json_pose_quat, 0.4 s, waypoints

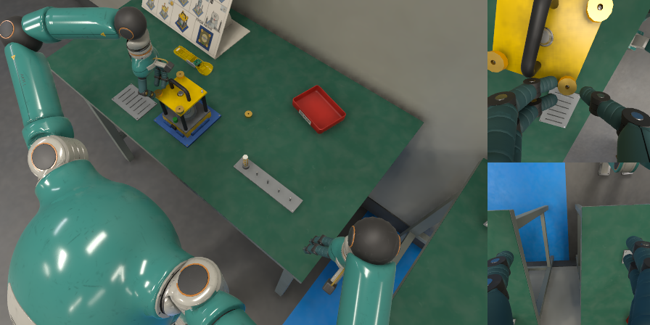R 322 -427 203, 1 1 -100, 0 100 1, 126, tips 0 -75 146, 12 74 147, -12 74 147. L 418 256 167, 0 0 -100, -96 -29 0, 25, tips 0 22 145, 12 -21 147, -12 -21 147. Base. Camera 97 -376 968, 33 31 -89, 65 -76 -2
{"right": {"position": [0.322, -0.427, 0.203], "rotation": [0.004, 0.001, 1.000, 0.004], "gripper": 0.126, "thumb": [0.000, -0.075, 0.146], "index": [0.012, 0.074, 0.147], "middle": [-0.012, 0.074, 0.147]}, "left": {"position": [0.418, 0.256, 0.167], "rotation": [0.001, -0.803, 0.596, 0.000], "gripper": 0.025, "thumb": [0.000, 0.022, 0.145], "index": [0.012, -0.021, 0.147], "middle": [-0.012, -0.021, 0.147]}, "base": [0.000, 0.000, 0.000]}

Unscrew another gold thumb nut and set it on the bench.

{"left": {"position": [0.418, 0.256, 0.152], "thumb": [0.000, 0.021, 0.145], "middle": [-0.012, -0.020, 0.147]}}
